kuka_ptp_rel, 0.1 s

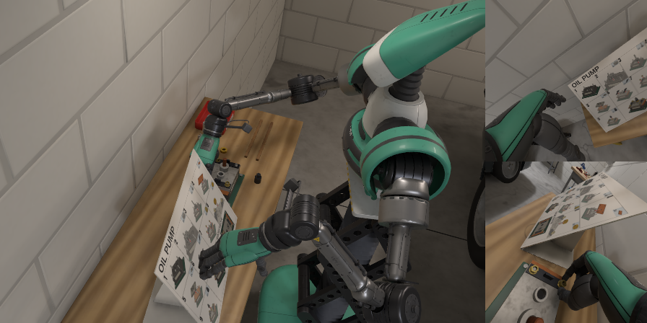R joints 46 30 -52 86 73 -66 -38, 490 -48 88, 0 -1 -100, 26 97 -1, 4, tips 15 33 123, 16 60 124, 7 44 64, -9 43 56, -22 41 52. L joints 2 57 41 118 66 -101 4, 373 465 342, 0 0 -100, -100 0 0, 96, tips 15 12 123, 21 -106 124, 4 -106 125, -13 -107 122, -28 -104 102. Torso joints 370. Base. Camera 390 1023 1132, 0 -74 -67, -99 -9 11

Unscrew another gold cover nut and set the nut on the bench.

R: PTP_REL {A1 -3.70, A2 -0.64, A3 2.20, A4 4.29, A5 -11.69, A6 -1.29, A7 15.34}
R: GRIP(1.6)
R: SET_thumb({thumb_x 1.3, thumb_y 1.1, thumb_z -0.1})
L: PTP_REL {A1 -0.02, A2 -0.03, A3 0.04, A4 0.06, A5 0.00, A6 -0.03, A7 0.02}
